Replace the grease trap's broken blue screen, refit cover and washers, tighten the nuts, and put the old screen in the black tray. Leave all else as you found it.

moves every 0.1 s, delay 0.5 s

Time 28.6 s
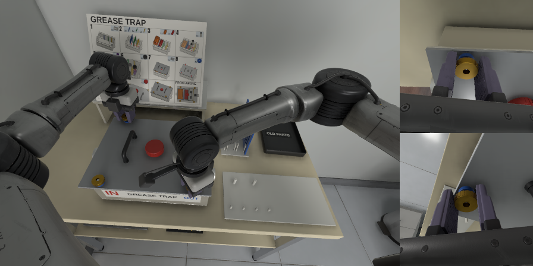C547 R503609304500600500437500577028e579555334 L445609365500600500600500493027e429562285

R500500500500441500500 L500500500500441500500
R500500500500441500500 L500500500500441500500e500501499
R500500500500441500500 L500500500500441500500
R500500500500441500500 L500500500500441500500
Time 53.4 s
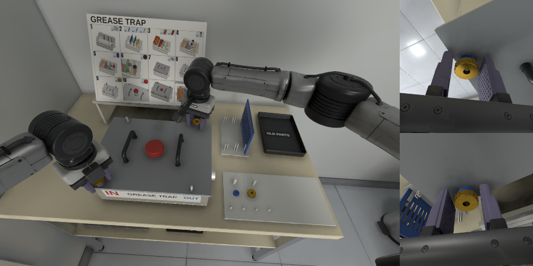C547 R505610362500600500412500547037e582558335 L443610306500600500569500572035e409554232

R500500500500559500500e500500500 L500500500500559500500
R500500500500559500500 L500500500500559500500
R500500500500559500500 L500500500501559500500
R500500500500559500500 L500500500501559500500
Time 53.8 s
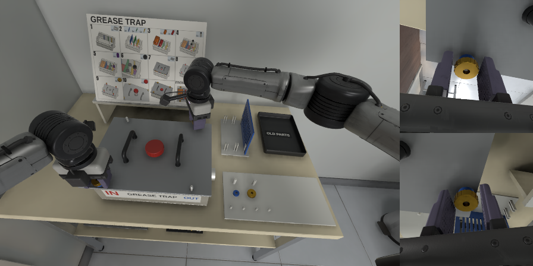C547 R505610362500600500480500598037e582559335 L443610306500600500600500493035e409554232

R500500500500559501500e502503500 L500500500500559500500
R500500500500559501500 L500500500500559500500
R501500500500559500500e501502500 L500500500500559500500
R500500499499559500500 L500500500500559501500
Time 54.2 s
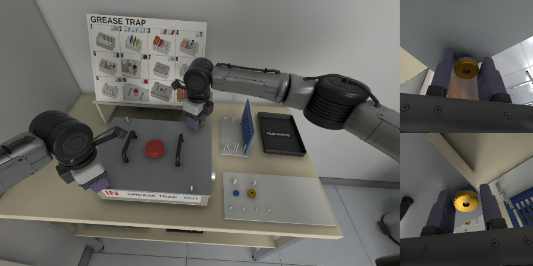C547 R505610362500600500562500578037e582559335 L443610306500600500559500419035e409554232

R500500500499559500500 L500500500500558500500
R500500500500560500500e500501500 L500500500500559500500
R500500500500559500500 L500500500500559500500
R500500500500559500500 L500500500500559500500e499496500
